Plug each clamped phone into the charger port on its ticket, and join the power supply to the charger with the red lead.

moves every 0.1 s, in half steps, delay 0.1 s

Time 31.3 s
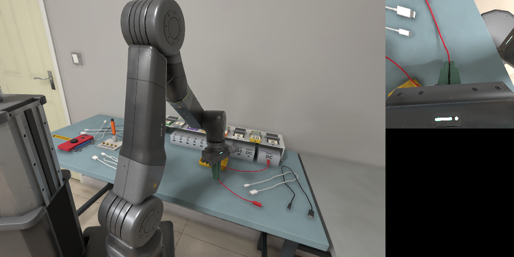C523 R530616399511599489426500433002e480490360

R494536499
R498528499500498500524
hold
R500504500
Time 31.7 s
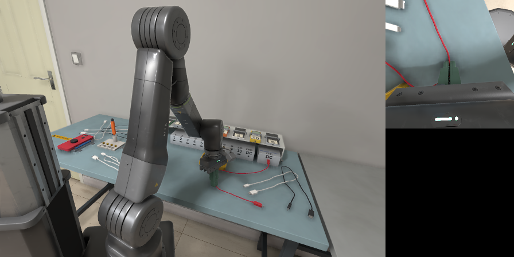C523 R529623400511599489427500431002e483492366

hold
R499500497
hold
hold
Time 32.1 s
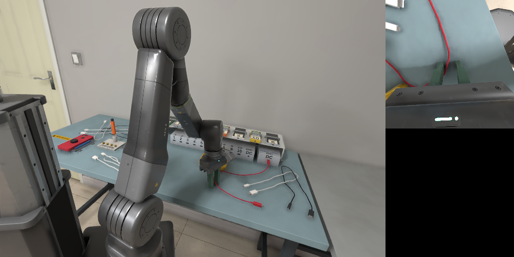C523 R529624400511599489427500431026e484492367

hold
R501484498
R504468497
R515464490498496499500
R529466479496492495500
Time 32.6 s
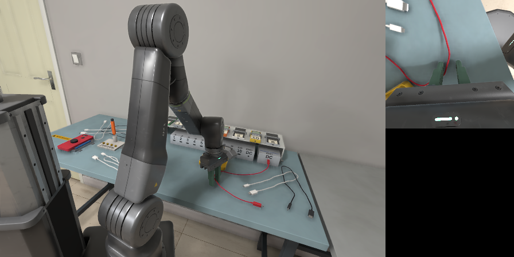C523 R530619399511599489428500431026e482491364

R550472465493486492500
R567474454490480488500
R582474444489476487500
R591472439488472485500
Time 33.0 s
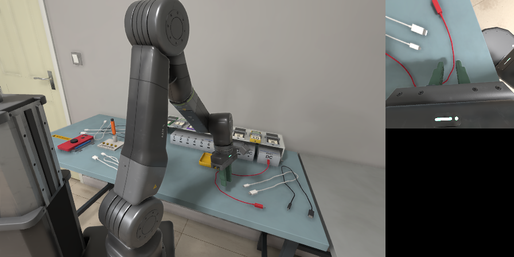C523 R541613392519597485436500423026e482490359

R587474442488474485500
R574480451490478485500
R555492464493484487500
R539506473496488491500
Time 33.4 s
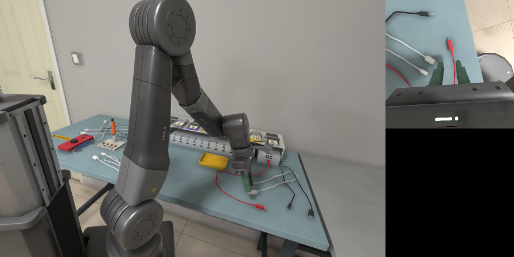C523 R559609380531593482451500413026e485490356

R522520484498492495500
R508528493
R502520496
hold
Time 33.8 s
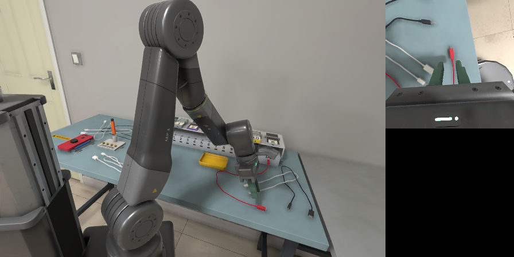C523 R563613377534592483455500411026e489491357

hold
hold
hold
hold
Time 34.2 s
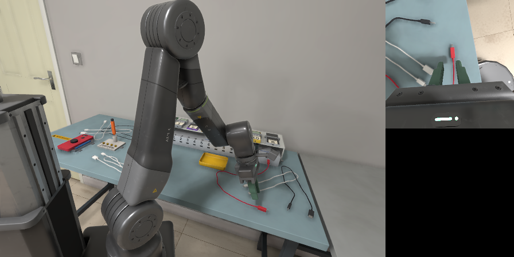C523 R563613377535592483455500411026e490491358

hold
hold
R507508490
R518518483
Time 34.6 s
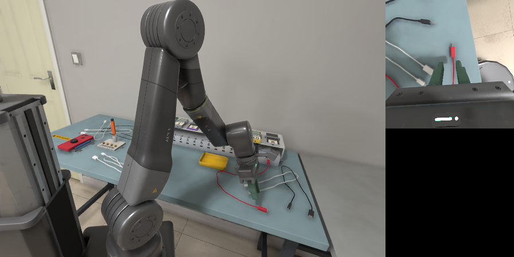C523 R563613377535592483455500411026e490491358

R524528476500502500500
R525534475
R516536483
R506530494
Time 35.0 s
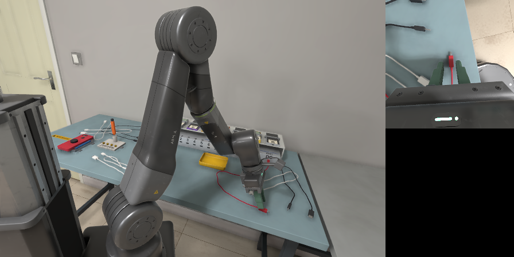C523 R568620373534592482454500411026e496493360

R498516499
hold
hold
R500498500500500500474
hold
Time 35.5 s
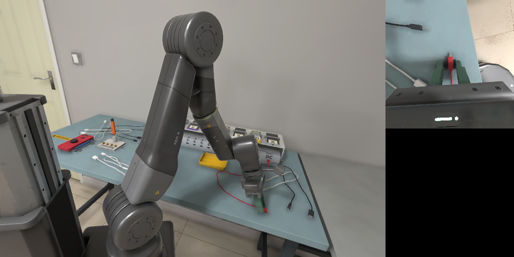C523 R568623372534592482454500411026e500494362

hold
hold
hold
R499500497
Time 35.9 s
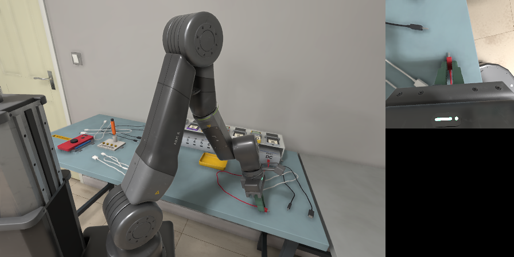C523 R568623372534592482454500411010e500495362

hold
hold
R498500499
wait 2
R498484499
R499466502500498500500
R494452511500492500500
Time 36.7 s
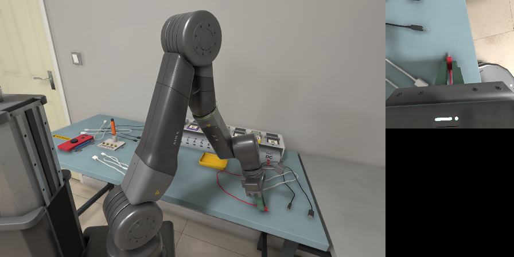C523 R568621372534592482454500411010e499494361

R490446524498482499500
R485442542498470499500
R478440559500460500500
R471434573500448500500
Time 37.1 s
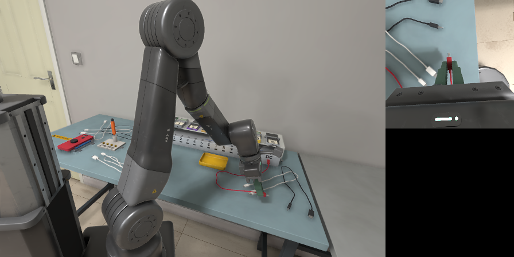C523 R566609379537592487470499405010e489491356

R469428581500440500500
R469430581502442501500
R471438575502446501500
R475452564500454500500
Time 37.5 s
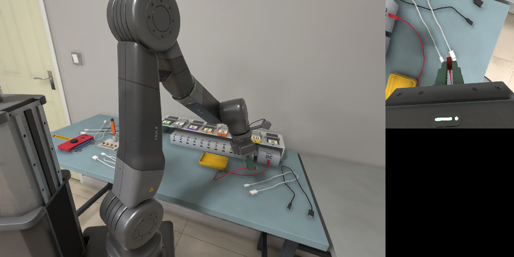C523 R559595396539592504511500401010e478488349

R480464551500462500500
R486478535502472501500
R491488525502482501500
R493496517500488500500
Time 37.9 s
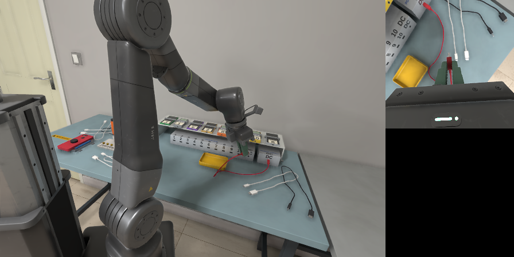C523 R555588406537592514536500407010e474487346

R493500517500488500500
R491500522501482498500
R490500528501480498500
R491500522500484500500
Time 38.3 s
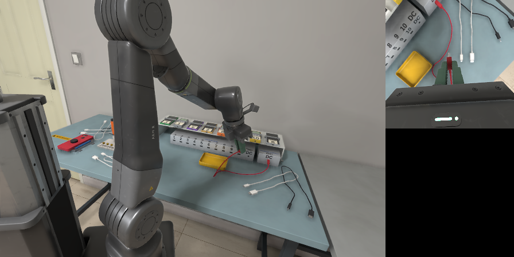C523 R553588411536592518546500411010e474487347

R496500516502488501500
R501506516502486501500
R509516521500480500500
R520530531500470500500
